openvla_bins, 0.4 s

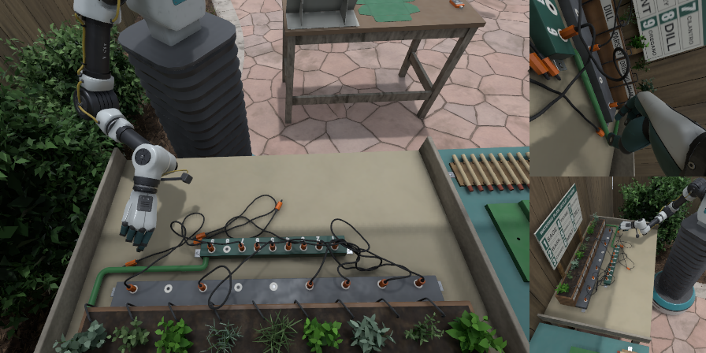R -334 174 729, -42 80 43, 33 57 -75, 15, tips 15 26 124, 15 68 125, 6 43 74, -10 40 66, -21 40 60. Base. Camera 758, -4 -56 -83

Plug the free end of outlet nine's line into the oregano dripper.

132 147 144 128 128 128 40 128 128 128 128 128 128 128 128 128 128 128 128 128 128 128 128 128 128
